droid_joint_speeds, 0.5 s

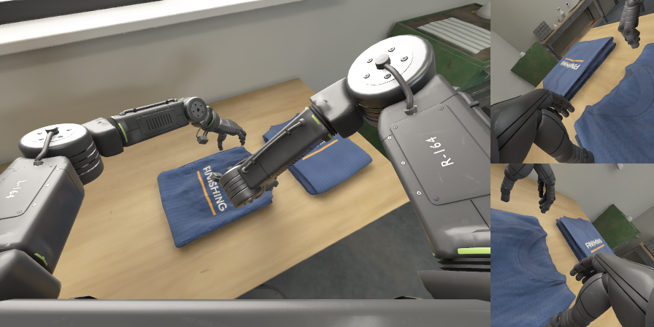R joints 100 2 -132 114 62 -81 154, 415 -37 885, -1 -1 -100, 81 -58 -1, 63, tips 12 1 104, 18 77 105, 3 77 105, -10 78 102, -24 79 90. L joints 73 26 -93 67 107 -42 -44, 594 48 882, 1 -4 -100, -32 95 -4, 64, tips 13 -1 105, 18 -77 105, 3 -77 106, -11 -78 102, -22 -77 91. Torso joints 768. Base. Head 0 54. Camera 128 1 1428, 58 0 -82, 0 -100 0

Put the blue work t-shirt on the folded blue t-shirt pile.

[0.00, -0.28, -0.09, -0.30, 0.45, 0.04, 0.35, 0.21, 0.000, 0.000, 0.000, 0.000, 0.000, 0.000, 0.000, 0.000, 0.000, 0.000, 0.000, 0.000, 0.000, 0.000, 0.000, -0.04, 0.03, 0.00, 0.00, 0.00, 0.00, -0.07, 0.21, 0.000, 0.000, 0.000, 0.000, 0.000, 0.000, 0.000, 0.000, 0.000, 0.000, 0.000, 0.000, 0.000, 0.000, 0.000, 0.003, 0.000, 0.000, 0.000, 0.00, 0.00]
